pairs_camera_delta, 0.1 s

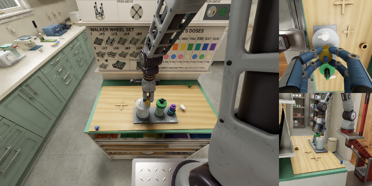R 46 29 597, 0 69 72, -1 -72 69, 14, tips 19 -15 146, 18 16 145, -18 14 145, -18 -14 145. Base. Head 0 47. Camera 657, 0 -68 -73

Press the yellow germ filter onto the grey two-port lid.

position x=-1 y=+2 z=+4 rotation rx=+0.0 ry=-0.2 rz=+0.2 grip=-14 thumb thumb_x=+0 thumb_y=+7 thumb_z=-3 index index_x=+0 index_y=-11 index_z=-4 middle middle_x=+0 middle_y=-10 middle_z=-4 ring ring_x=+0 ring_y=+10 ring_z=-4
